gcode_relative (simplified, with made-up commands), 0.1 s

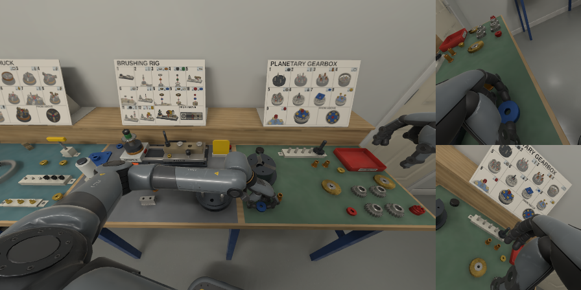R 500 -340 1144, 0 0 -100, 99 17 0, 62, tips 17 7 124, 27 86 125, 6 86 125, -13 40 67. L 414 -69 859, -22 -5 -98, -40 92 4, 19, tips 17 -22 107, 26 -71 109, 6 -44 70, -13 -40 62. Base. Head 15 42. Camera 131 22 1400, 72 19 -67, 26 -97 0

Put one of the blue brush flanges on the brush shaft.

T1 G91 G1 X0.0 Y0.0 Z0.0 A0.0 B0.0 C0.0 S62.5
T2 G91 G1 X0.0 Y0.0 Z6.9 A0.0 B0.0 C0.0 S3.8
T2 M100 (middle) 0.0 0.0 -1.0
T2 M100 (ring) 0.0 0.0 -1.1
